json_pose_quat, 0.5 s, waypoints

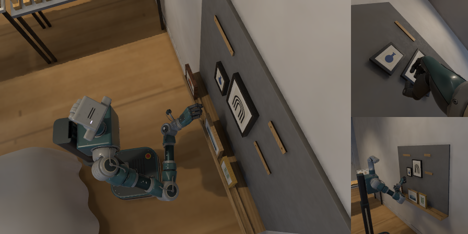R 555 99 1081, 98 17 -8, 6 12 99, 15, tips 17 26 107, 17 68 108, 6 44 74, -10 40 66, -21 39 60. Base. Camera 422 -443 2326, -1 38 -92, 99 -12 -7
{"arm": {"position": [0.555, 0.099, 1.081], "rotation": [0.466, 0.442, 0.587, 0.493], "gripper": 0.015, "thumb": [0.017, 0.026, 0.107], "index": [0.017, 0.068, 0.108], "middle": [0.006, 0.044, 0.074], "ring": [-0.010, 0.040, 0.066], "little": [-0.021, 0.039, 0.060]}, "base": [0.000, 0.000, 0.000]}

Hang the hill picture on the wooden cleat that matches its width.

{"arm": {"position": [0.573, 0.010, 0.914], "rotation": [0.468, 0.441, 0.585, 0.495], "thumb": [0.017, 0.025, 0.106]}}
